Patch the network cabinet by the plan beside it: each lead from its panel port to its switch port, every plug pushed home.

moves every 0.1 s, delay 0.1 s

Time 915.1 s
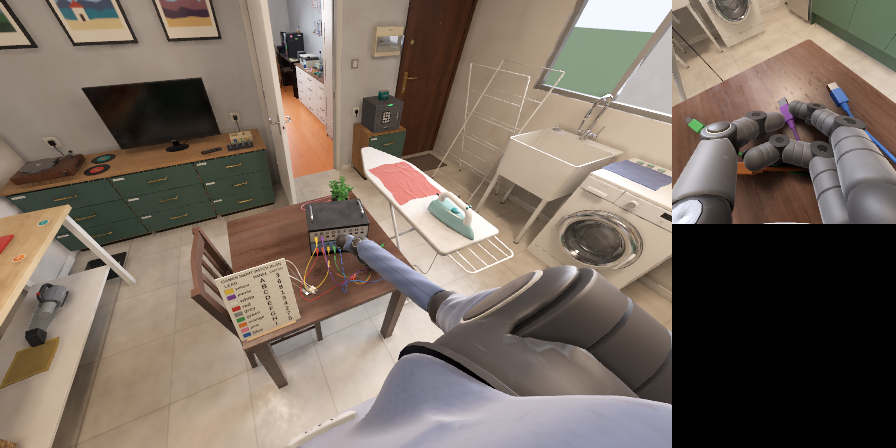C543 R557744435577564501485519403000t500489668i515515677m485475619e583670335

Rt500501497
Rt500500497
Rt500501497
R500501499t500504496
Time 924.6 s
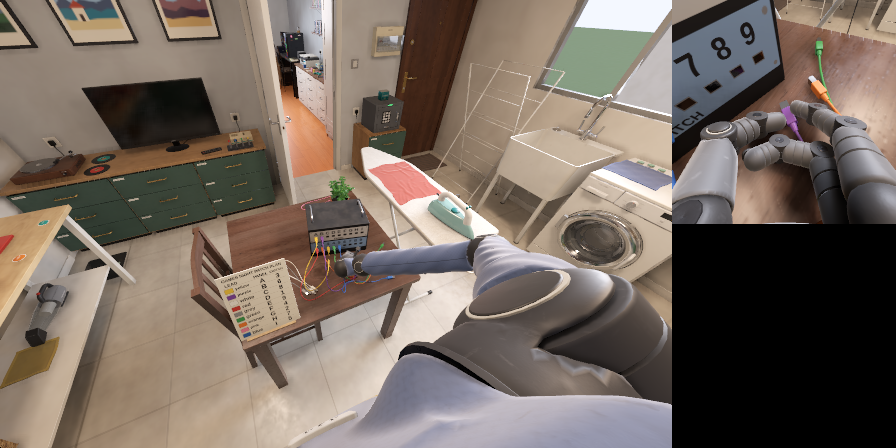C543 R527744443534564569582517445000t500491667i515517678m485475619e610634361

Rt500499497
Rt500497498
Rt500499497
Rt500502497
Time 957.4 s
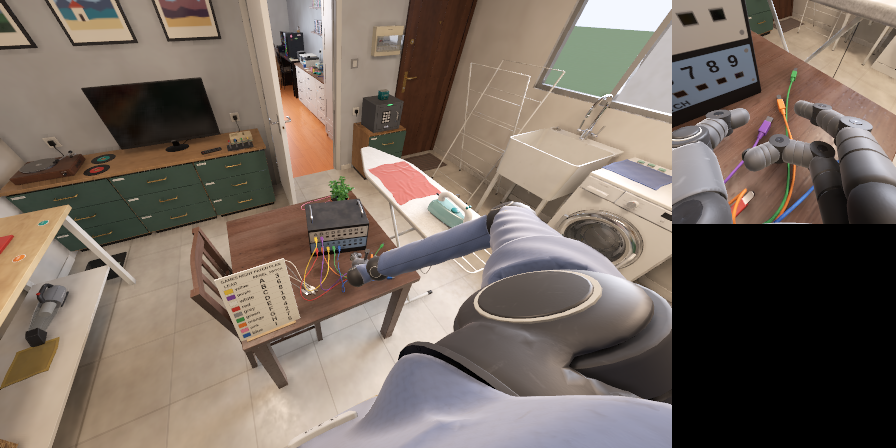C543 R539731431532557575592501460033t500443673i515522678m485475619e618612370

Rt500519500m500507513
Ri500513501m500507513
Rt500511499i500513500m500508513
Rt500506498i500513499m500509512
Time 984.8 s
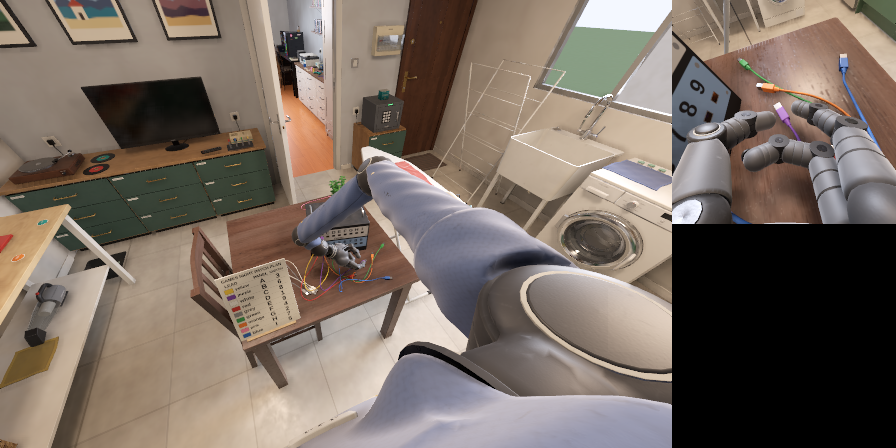C543 R528737434571566525513522403000t500478668i515519678m485475619e527595399

R502513502495500496500e480519491
R500510500e488514494
R502506500
R505501502500500500500
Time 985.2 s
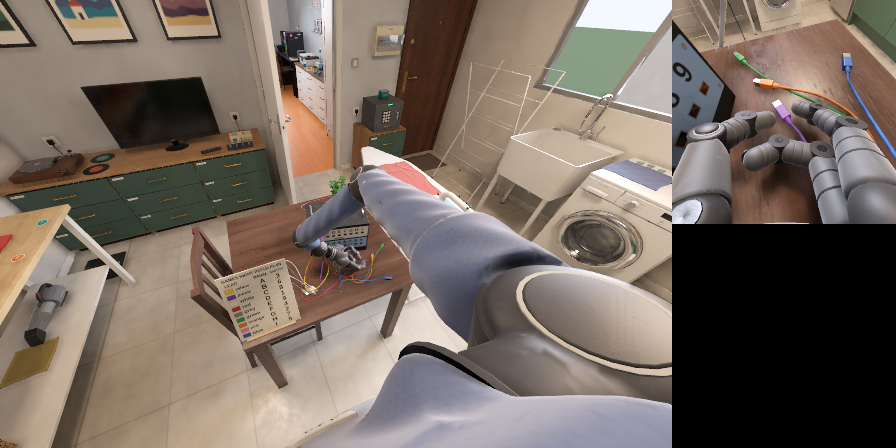C543 R529743436574564521514516402000t500478668i515519678m485475619e523599396

R505498502
R503499501
hold
hold
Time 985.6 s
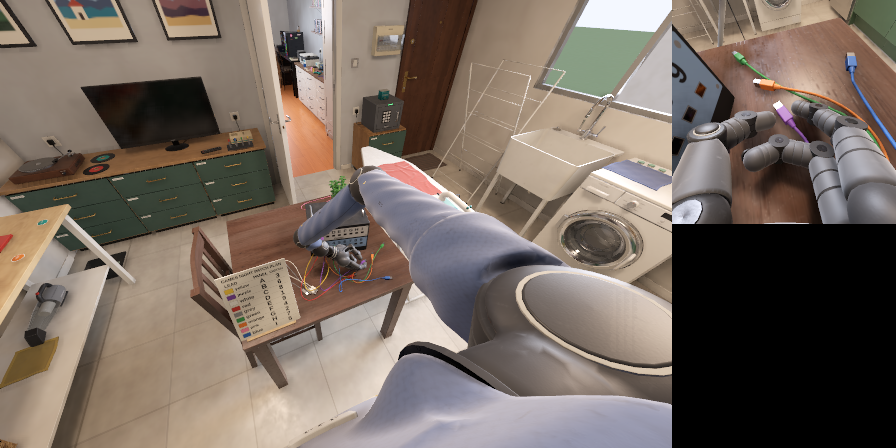C543 R530743437574564521514515402000t500478668i515519678m485475619e523599396

R499498498
hold
hold
hold
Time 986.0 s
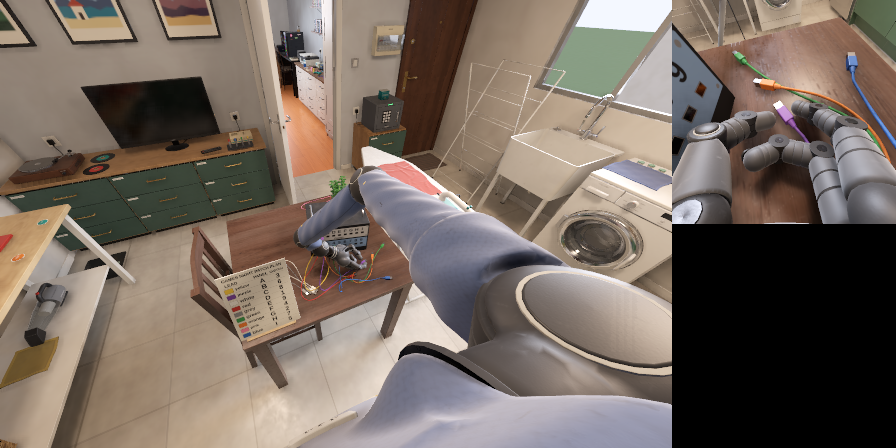C543 R530743437574564521514516402000t500478668i515519678m485475619e523599396

R500500497501495500500
R500502496501490500500
R500502497
R500499498500497500500
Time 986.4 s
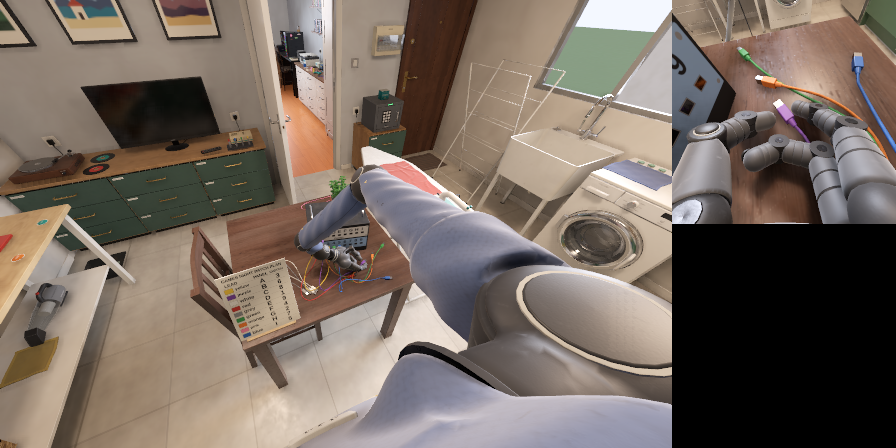C543 R530744436572564528523516404000t500478668i515519678m485475619e524599397

R500499499t500501499
Rt500502497
Rt500501497
Rt500500497
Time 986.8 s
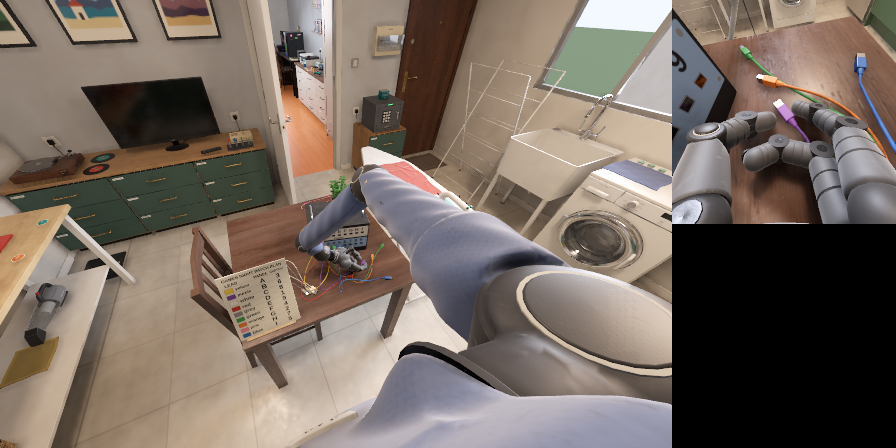C543 R530745436572564528523516404000t500479665i515519678m485475619e524599397

Rt500499500
R500499499t500499502
R500500499
Rt500500502
Rt500501501i500500499
Rt500502499
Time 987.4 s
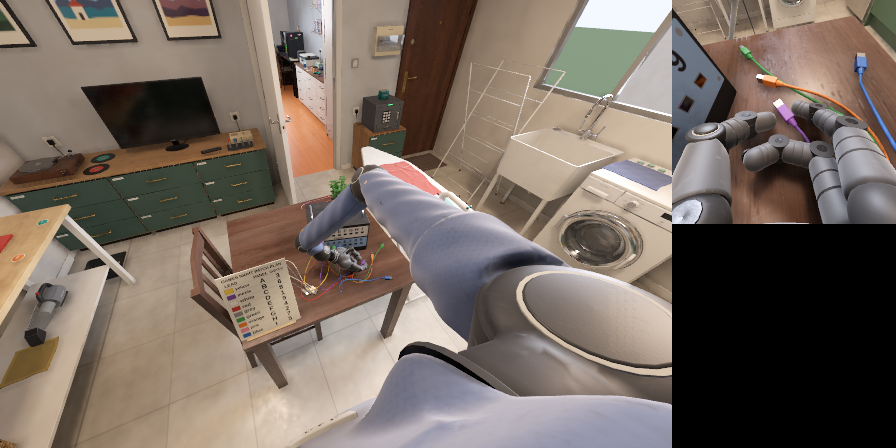C543 R530745437572564528523516404000t500479667i515519678m485475619e524599397

Rt500503498
Rt500503496i500500501
Rt500503499i500485495
Rt500512500i500482492
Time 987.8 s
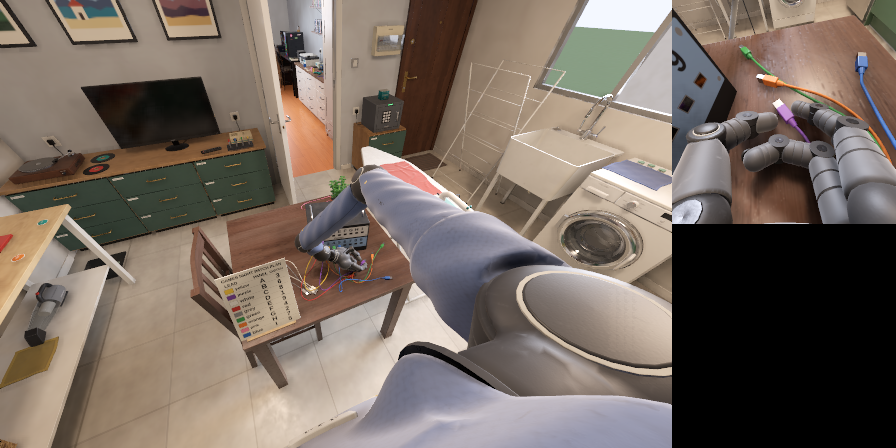C543 R530745437572564528523516404000t500482664i515516677m485475619e524599397

Rt500508502i500484493
Rt500513501
Rt500515498i500489495
Rt500517496
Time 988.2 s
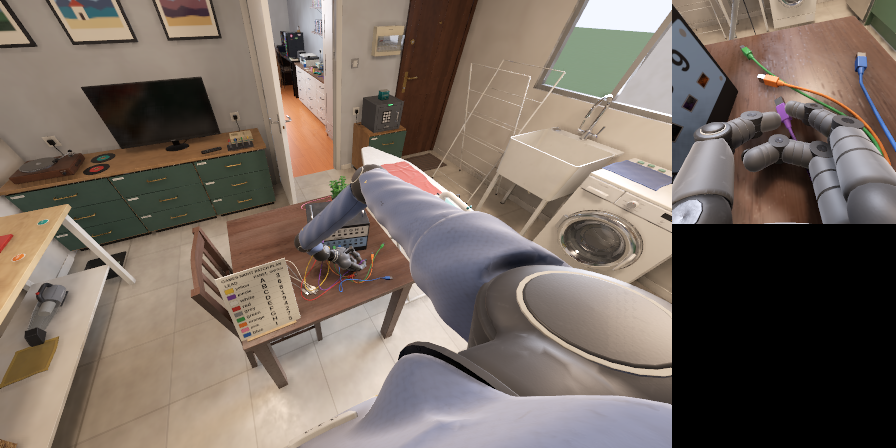C543 R530744437572564529524517404000t500486669i515512675m485475619e524598397

Rt500518492
Rt500515493
Rt500510494
Rt500505495
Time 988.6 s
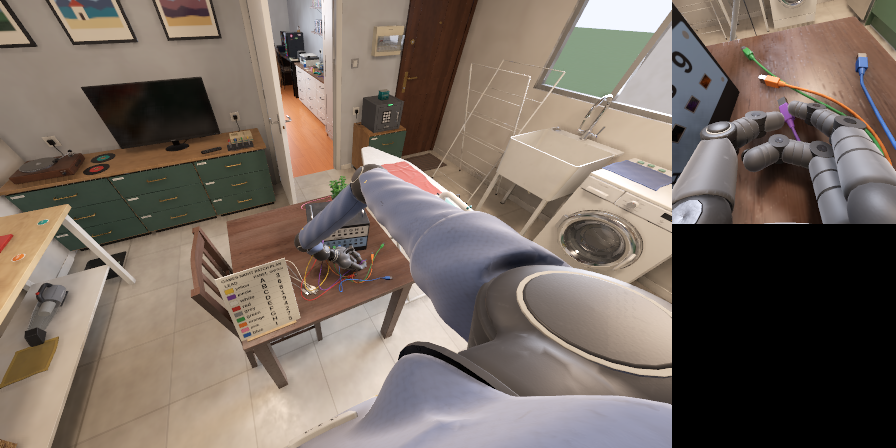C543 R530744437572564529524517404000t500489669i515514676m485475619e524598397

Rt500501497
Rt500500497
Rt500501497
Rt500503496
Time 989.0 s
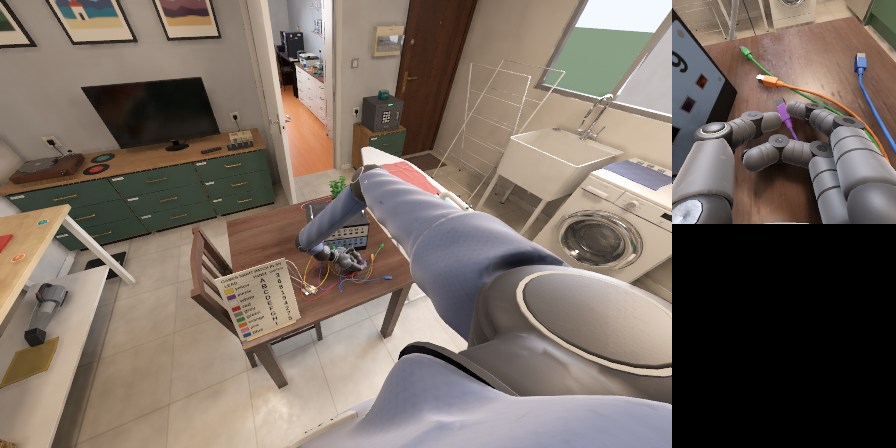C543 R530744437572564528523516404000t500485667i515511675m485475619e524599397

R500498499500498500500t500507495
R499495499500496500500t500511494
R499490498500492500500t500515493
R499486498501488500500t500519491
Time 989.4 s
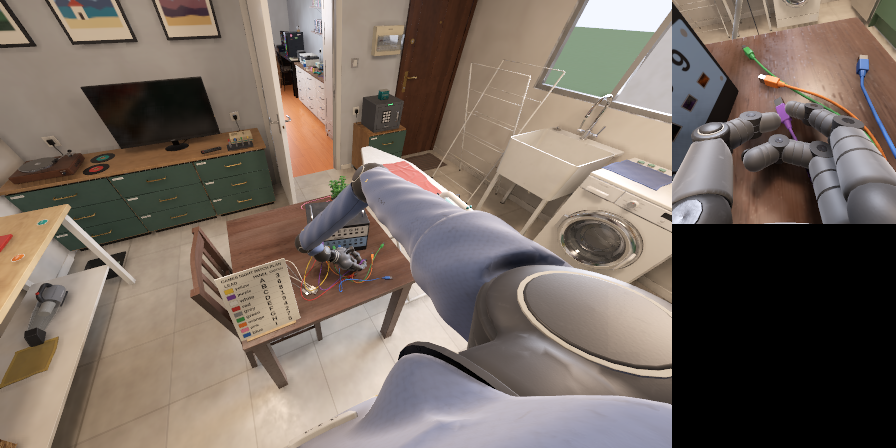C544 R530743436570564533529516406000t500485666i515511675m485475619e526596398

R500488497502484502500t500520491
R500491497502482503500t500520490
R500494497502481504500e525486506
R500495497502480504500t500514492e538494504
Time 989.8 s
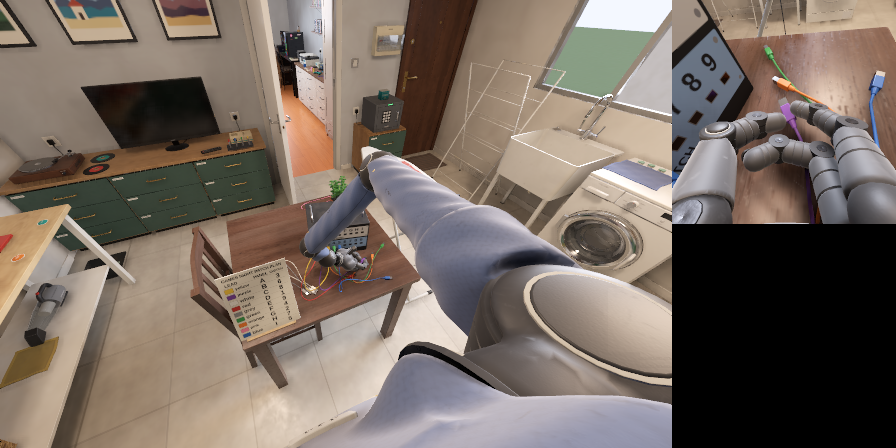C543 R530740437557565550551520417000t500492666i515518677m485475619e533589401

R500496497502480504500e551499502
R500496497501480504500e558500500
R500496498501479504500e561496498
R500496498502479504500e560491497
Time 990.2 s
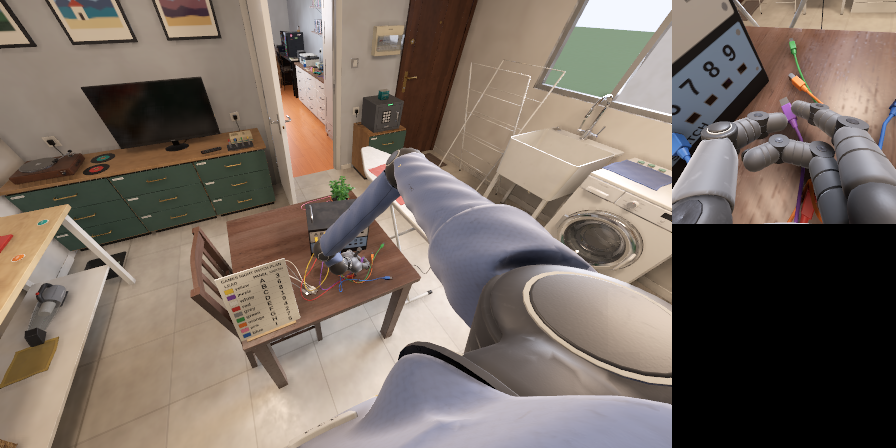C543 R528739436536567565572524435000t500493666i515519677m485475619e555588401

R500496499502481504500e552483498
R500497498501482503500e534475501
R500496499500483503500e521472501
R500497499500485503500e527477499
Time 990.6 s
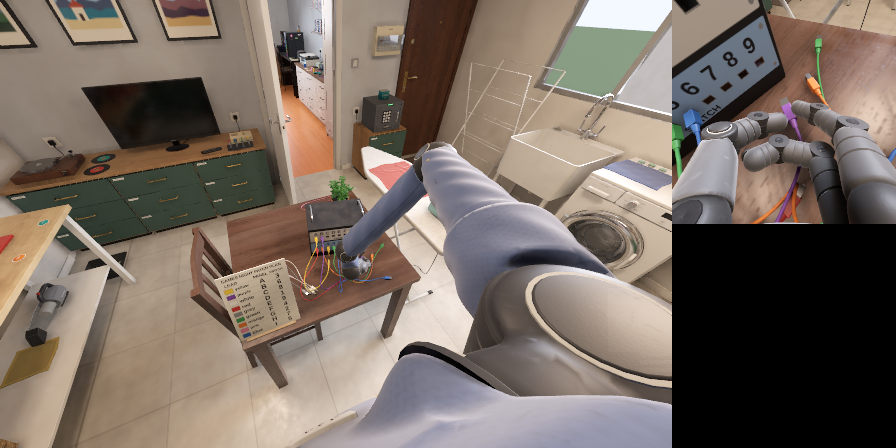C543 R527738436516567573585528455000t500493666i515518677m485475619e570581401

R501497499500488503500e533487495
R502498499500491502500e527493495
R500498499500494502500e515496497
hold
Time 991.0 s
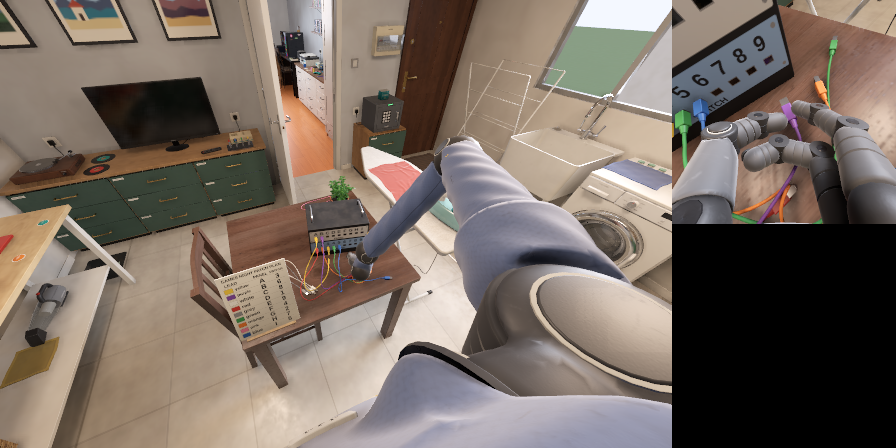C543 R527738436506567574589530466000t500493666i515518677m485475619e581578399

R499498500500498501500e502497500
Re500499500
hold
hold
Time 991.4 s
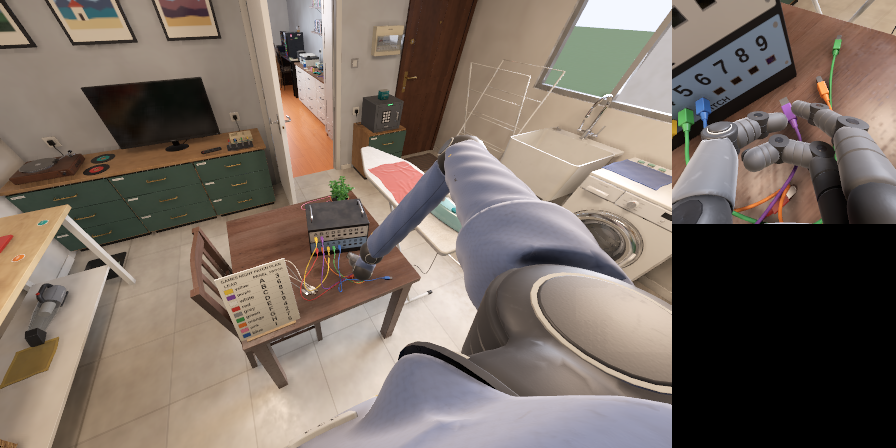C543 R527738436504567574590530467000t500493666i515519677m485475619e583577399

hold
R498497498e502502499
R496494498500499499500e508503497
R494489498500499498500e516505494
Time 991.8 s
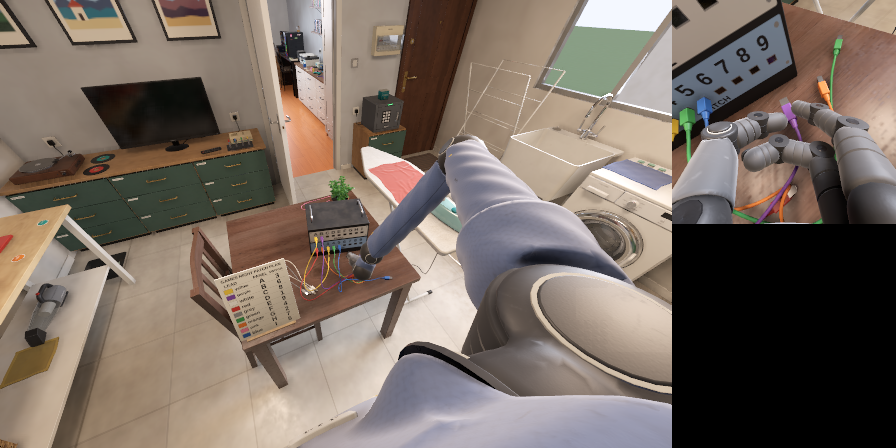C543 R527737436504567574590530468000t500493666i515519677m485475619e585578398

R492485499499498497500e520506492
R488483498499498497500e518507492
R484483499499497497500e516506493
R481486499499494500500e513500495
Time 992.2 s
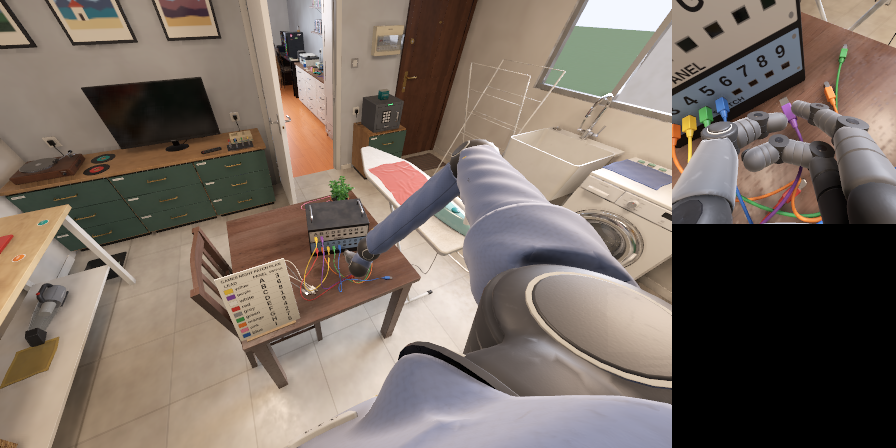C543 R521731436505568573592525470000t500493666i515519677m485475619e593580395

R480489500499492503500e511495497
R479492502498491505500e509496497
R480496506498492505500e508502496
R484499510e507509495
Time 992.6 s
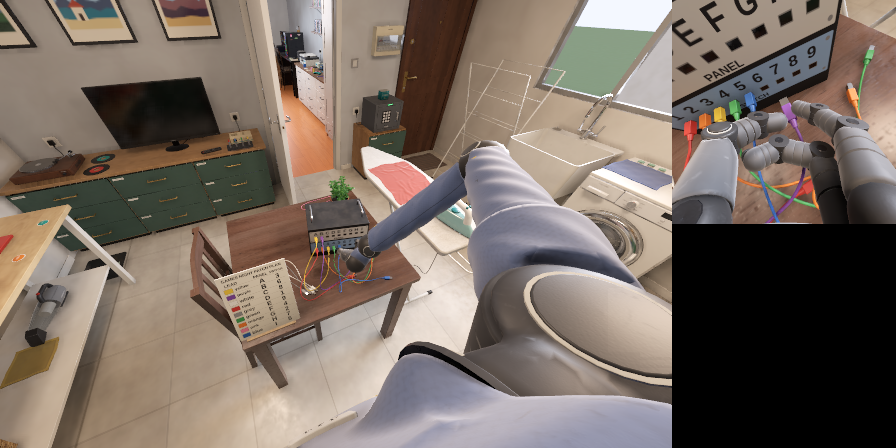C543 R513728438494570571594529480000t500493666i515519677m485475619e597580393

R488501510e506515494
R493502507e505513495
R496500504e504510496
R497499501
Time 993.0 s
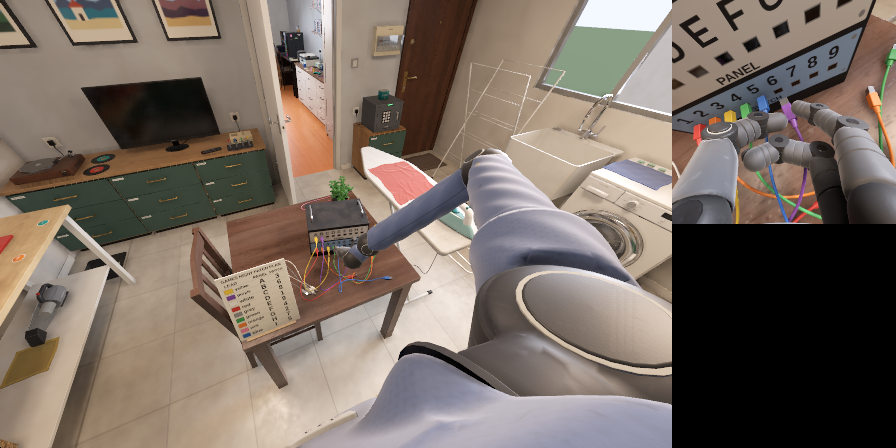C543 R509729441492570571593530481000t500493666i515519677m485475619e599584391

R498499500
hold
hold
hold
R499498501
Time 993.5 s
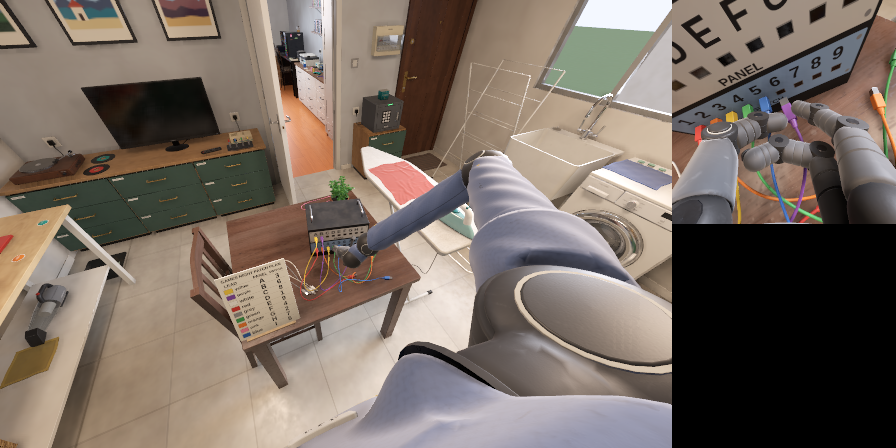C543 R509729442492570571593530481000t500493666i515519677m485475619e599585391

R499498504500499501500
R499499505499499501500
R500499504
R499499502
